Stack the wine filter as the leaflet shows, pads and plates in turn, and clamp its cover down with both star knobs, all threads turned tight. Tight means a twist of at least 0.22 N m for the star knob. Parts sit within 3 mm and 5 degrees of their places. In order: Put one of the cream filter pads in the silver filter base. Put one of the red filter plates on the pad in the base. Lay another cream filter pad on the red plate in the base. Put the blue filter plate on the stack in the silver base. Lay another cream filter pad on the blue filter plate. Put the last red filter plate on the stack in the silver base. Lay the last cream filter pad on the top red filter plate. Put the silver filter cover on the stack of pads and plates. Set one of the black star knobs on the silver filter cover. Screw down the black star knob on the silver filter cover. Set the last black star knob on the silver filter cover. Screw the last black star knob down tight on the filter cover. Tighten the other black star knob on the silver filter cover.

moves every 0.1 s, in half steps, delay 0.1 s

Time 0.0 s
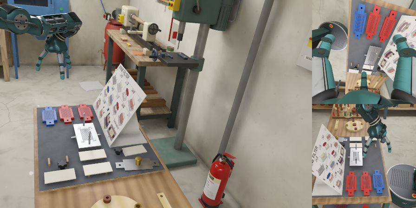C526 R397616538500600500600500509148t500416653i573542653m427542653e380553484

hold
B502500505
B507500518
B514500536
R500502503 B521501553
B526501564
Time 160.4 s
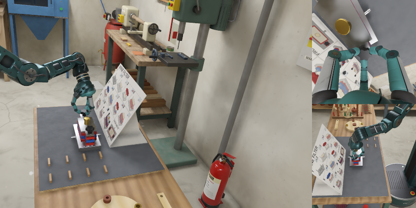C526 R434659525501600499423501564027t500479651i520512652m481511651e386600480

R501496502500506500500i463483473m534486476
R501496502500518500500i463483473m534486476
R501496502502532499500i463483473m534486476
R501496502503538501500i463483473m534486477
R501496502502538499500i463483473m534486477
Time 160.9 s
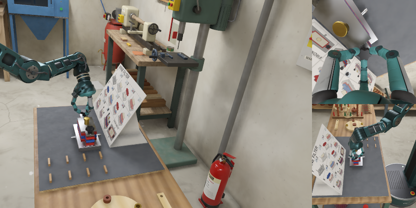C526 R434659525501600499431501573027t500479651i520512652m481511651e387598482

R501496502500526500500i463483473m534486477
R500496500500514500500i464483474m534486477
Ri464483474m533486477
Ri463483474m533486477
R502496499500508500500i463482473m533486477
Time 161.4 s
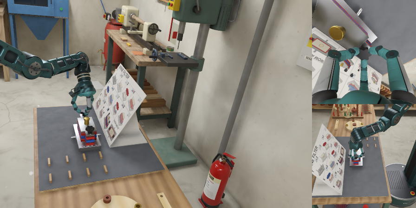C526 R434659525500600499440501580027t500479651i520512652m482511651e389594484

R502496499502514499500i463482473m533486477
R502496499502522499500i464483474m533486477
R501496502500526500500i464483474m533486477
R501498502500524500500i464483474m534486477
R503498501500518500500i464483474m533487477
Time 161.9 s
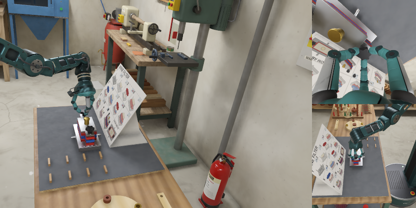C526 R434659525500600499449501586028t500478651i520512652m482511651e390592485

Ri464482474m533487477
Ri464482474m533487477
Ri464482474m533487478
R500500500500500500500i464482474m533487478
Ri464482474m533487478
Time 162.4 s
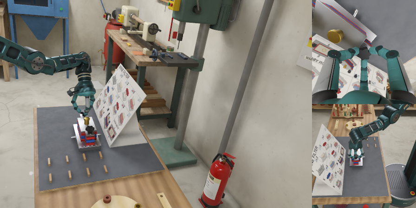C526 R434659525500600499451501587028t500478651i520512652m482511651e391590487

Ri464482474m533487478
Ri464482474m533487478
R500500500500500500500i464482474m533487478
Ri464482474m533487478
Ri464482474m533487478
Ri464482474m533487478
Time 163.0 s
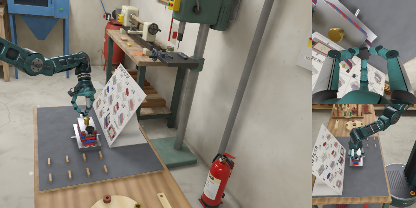C526 R434659525500600498447502585028t500478651i520512652m482511651e390591486

Rt501523488i466482476m531486480
Rt500511495i482491491m516494492
Rt500499500i499500500m501500500
Ri501500500m499500500
Rt500499500i501500500m499501500
Rt500499500i501500500m498501500
Rt500498500i501501500m498501500
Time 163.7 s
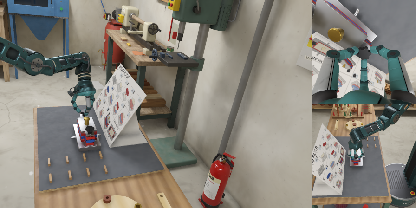C526 R434659526501600498448502586033t500475652i523513652m480512651e390591486

Rt500494500i504503499m494503500
Ri505503500m494503501
Ri504502500
Rt500498501
R500500500
Rm499501500
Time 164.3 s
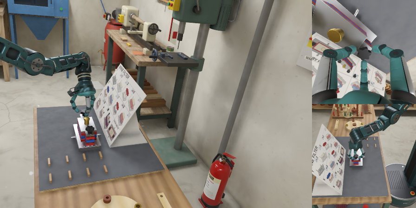C526 R434659526500600498449502586047t500468653i528516652m473515652e390591486

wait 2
R502478499500498500500
R505454497501494502500
R508436487501478504500
R513432474500460507500
R520436455500442507500
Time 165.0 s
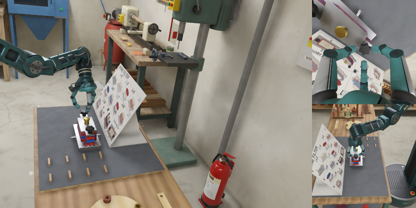C526 R435651525499600499443500582047t500468653i528516652m473516652e390594484

R526448436500430507500
R532468422501424504500
R536484419503420501500
R537496416504420499500
R535506417503422498500
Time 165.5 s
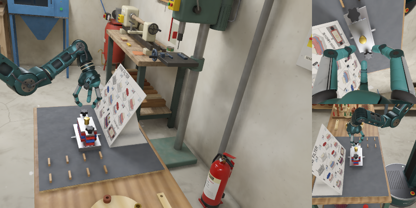C526 R441640511495600498409497542047t500468653i528516652m473516652e389607469

R531524425502428496500
R526542436503436493500
R517562454502452496500
R508572470502468496500
R503568486502484499500
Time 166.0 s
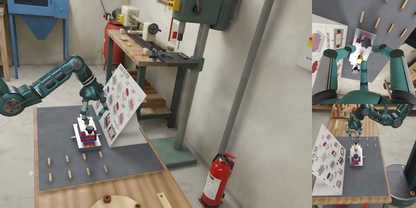C526 R449648492499600500403499478047t500468653i528516652m473516652e385618451

R499554496500494500500
R500528500
R498510501
hold
R500500500
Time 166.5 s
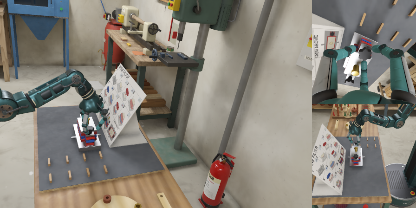C526 R449659490500600500405500470047t500468653i528516652m473516652e382620447

hold
hold
Rt500506499i496498500m504498500
R497500499t500512499i491495500m509495500
Rt500512500i490494500m510494500
R496500498500502500500t500511500i496498500m510494500
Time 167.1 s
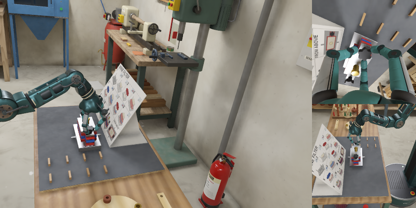C526 R449659490500600500404500470035t500476652i524514653m478513652e382620447

Rt500505498i493496497m506496497
R496502498500502500500t500516491i478487488m520489488
Rt500526484i466480477m531482477
R497500499500504500500t500529483i464479474m534481475
R496500498500518500500
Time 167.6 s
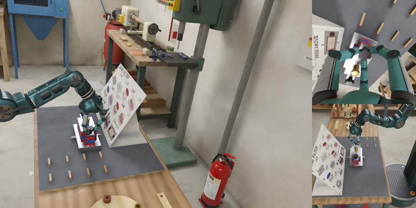C526 R449659490500600500404500472031t500478652i523513652m480512652e381620447

R496498498500532500500t500527484
R496498498500540500500
R496498498500544500500
R494498499500544500500
R494498499498544501500
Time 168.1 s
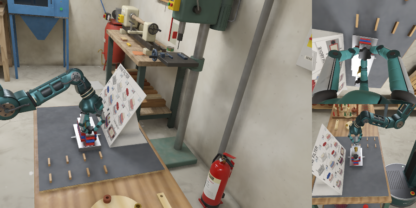C526 R449659490500600500400500501031t500478652i522513652m480512652e382619449

R494498499498544501500
R494498499500544500500
R494498499500542500500
R494498499500542500500
R496498501500544500500
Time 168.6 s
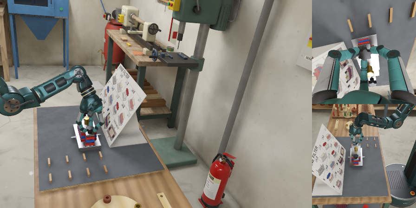C526 R450659490500600500407500536031t500478652i522513652m480512652e384617453

R494498502500544500500
R494498502500544500500
R494498502500542500500
R494498502500542500500
R494498502498540501500
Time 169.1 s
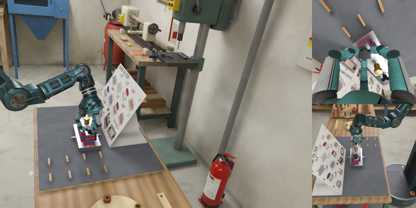C526 R450659489501600500426500568031t500478652i522513652m480512652e388614457

R494498502498528501500
hold
hold
R497498499500500500500
hold
hold
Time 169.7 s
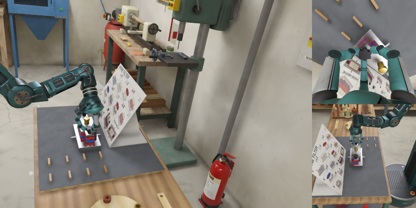C526 R450659489500600500438500578031t500478651i522513652m480512652e390612459

hold
R500500500
hold
Ri465479475m533482476
hold
Rt500525486i466479477m532483478
Rt500513494i482489491m517491491
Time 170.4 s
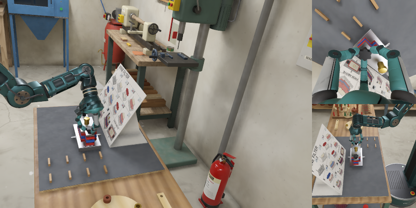C526 R450659489500600500438500578032t500478652i523513652m479512652e390612459

Rt500499500i499500500m500500501
Ri501500500m499500500
Rt500499500i501500500m499500500
Rt500499500i501501500m499501500
Rt500498500i502501500m498501500
Rt500493500i504502500m495503500
hold
Ri501501500
R500498500
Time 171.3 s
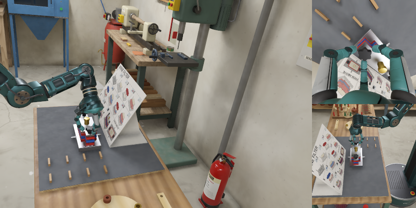C526 R450659489500600500438500578046t500469652i528516653m473515652e390612460

R498498501500472500500
R495498503501430502500
R494500502501398502500
R497500499502388499500
R499500498502386499500
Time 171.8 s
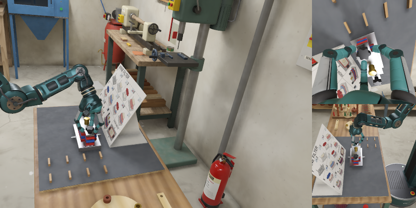C526 R449659490499600500407499538047t500468652i528516653m473516652e386616455

R499500498500388500500
R502498499499414498500
R502500499501458497500
hold
hold
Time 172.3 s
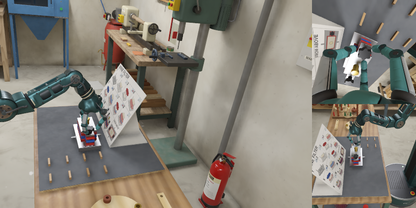C526 R449659490501600500405501470047t500468652i528516653m473516652e381620447

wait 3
R499500498
hold
R499500498
hold
hold
Rt500502501i497498500m503498500
Rt500508501i492495500m508495500
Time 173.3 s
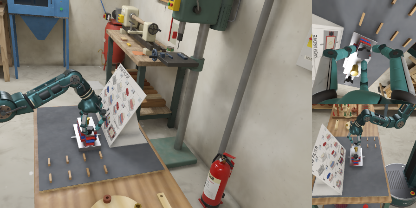C526 R449659489500600500404500471047t500468652i528516653m473516652e381620447

Rt500512500i489494500m510494500
Rt500513500i489494500m511494500
R499500498t500503499i498499499m503498500
R499502498499502503500t500513494i484491491m515492492
Rt500524486i471483480m528484481
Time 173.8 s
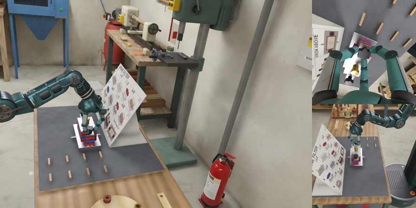C526 R449658489501600500404501471033t500475655i522513654m479512654e381620447

R499500498500502500500t500532481i464479472m535480472
R499500498t500531482i465479473m534480473
R499498498500504500500i465480474m533481474
R499498498500518500500t500530483m533481475
R499498498500534500500
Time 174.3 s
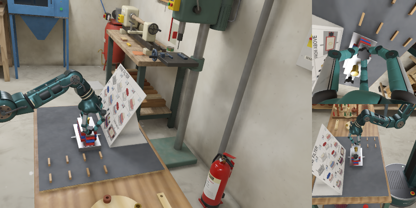C526 R449659489500600500404500472029t500476652i520512652m481511652e381620447

R499498498500542500500
R499498498500542500500
R499498498500542500500
R499498498498542501500
R499498498498544501500
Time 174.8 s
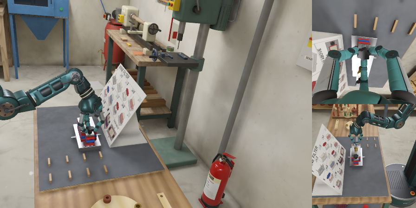C526 R449659490500600500400500504029t500476652i520512652m481511652e382619449

R499498498500544500500
R499498498500542500500
R499498498500542500500
R499498498500542500500
R499498498500544500500
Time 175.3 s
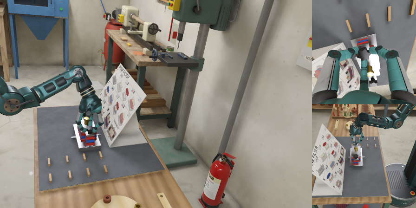C526 R449659490500600500408500540029t500477652i520512652m481511652e385617454

R499498498498542501500
R499498498498542501500
R498498497500542500500
R498498497500540500500
R498498497500526500500
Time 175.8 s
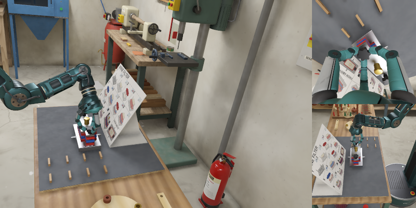C526 R449659490500600500429500571029t500477652i520512652m481511652e388613458

hold
hold
hold
hold
hold
R499498498500500500500
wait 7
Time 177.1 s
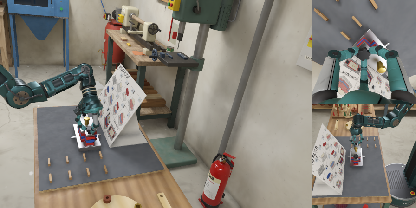C526 R449659490501600500438500578030t500476653i520512652m480511652e390612459

Rt500522490i475485485m525485484
Rt500507498i492495497m508495497
Rt500499500i501500500m499500500
R500500500t500499500
Rt500499499i501501499m499500499
Rt500498499i501501499m499501499
Rt500494500i505503500m494503500
Rt500493500i506503500m493504500
Rt500496500i504502500m495503500
Rt500499500m498501500
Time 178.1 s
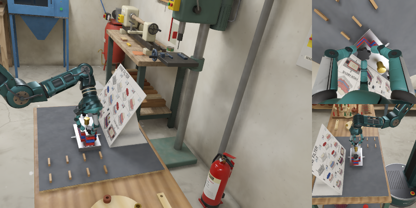C526 R449659490501600500438500578044t500469653i526515652m474515652e390612459

R500500500500490500500t500501500
R499498498501452502500
R496498498499412503500
R498498497500390500500
R499500498502386499500
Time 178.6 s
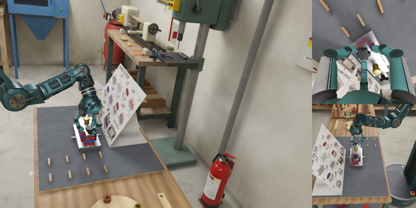C526 R449659489499600500417499556047t500468653i527516652m472516652e386615456

R500500500502386499500
R502500499499398498500
R502500499499436498500
hold
R500500500
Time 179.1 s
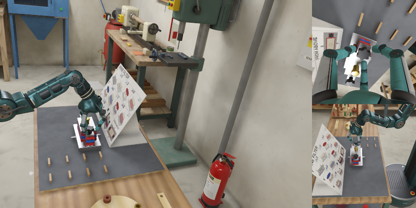C526 R449659489500600499404500472047t500468653i527516652m472516652e381620447

R500500500500500500500
hold
hold
Rt500504500i498499500m503498500
Rt500509500i493496500m508496500
R500500500500502500500t500512500i490494500m510494500
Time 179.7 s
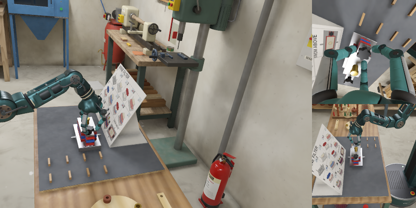C526 R449659489500600500405500470044t500471653i526515652m474515652e381620447

Rt500512500i490494500m510494500
Rt500499499i490494500m511494500
Rt500508496i492495496m508496496
R500502500501502502500t500520490i479488486m521488486
R501502502501504502500t500530484i468481475m532481475
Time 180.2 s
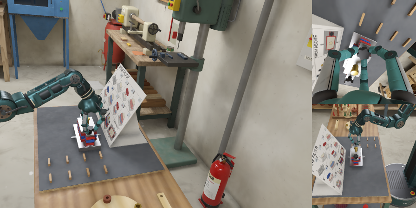C526 R449658489500600500404500471030t500476653i520512653m481511654e381620447

R500500500500518500500t500531482i465480473m534480473
R498500501499532498500t500530483i466480474
R498498501500542500500i466480475
R500498500500542500500
R500498500500542500500
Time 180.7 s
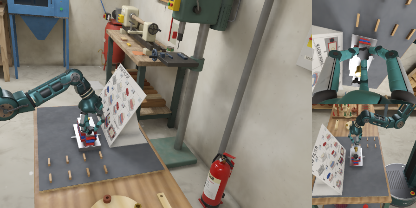C526 R449659490500600500400500493028t500478652i519511652m481511652e382620448

R498498501500544500500
R498498501500544500500
R500498500500542500500
R500498500500542500500
R498498501500542500500
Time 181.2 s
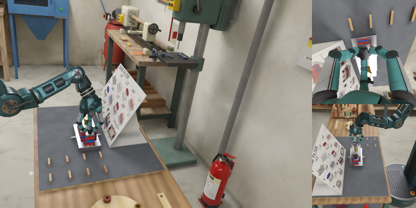C526 R449659490500600500404500530028t500478652i519511652m481511652e383618452

R498498501501544502500
R498498501501544502500
R498498501500542500500
R498498501500540500500
R498498501500532500500
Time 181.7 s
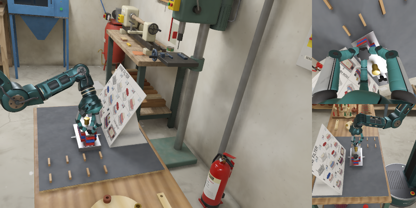C526 R449659490501600500422500562028t500478652i519511652m481511652e387615456

R498498501500522500500
R497498499500516500500
R497498499501514502500
R498498501501514502500
R498498501501514502500
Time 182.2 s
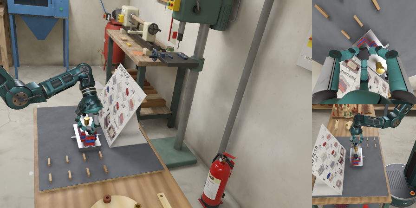C526 R449659490500600500434500575028t500478652i519511652m481511652e389613459

R497498499500510500500
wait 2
Rt500523489i473484483m527484483
Rt500508497i490494496m510494496
Rt500499500i501500500m499500500
Rt500499500
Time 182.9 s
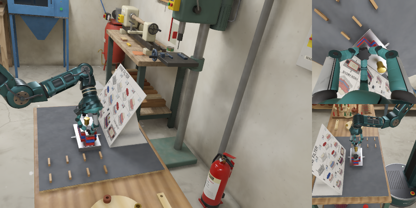C526 R449659490501600500438500578029t500477653i520511652m481511653e390612459

Rt500499499i501501499m499501499
R500500500t500499499i501501499m499501499
Rt500495500i505503500m495503500
Rt500493500i506504500m493504500
Rm495503500
Rt500498500
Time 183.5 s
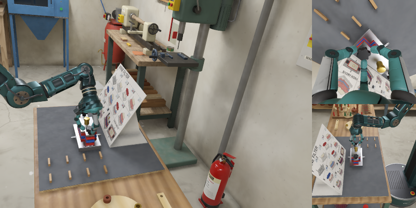C526 R449659490500600500438500578042t500470653i525514652m475514652e390612459

R500500500500492500500
R500500500500456500500
R498500501500414500500
R499500498500392500500
R499500498500388500500
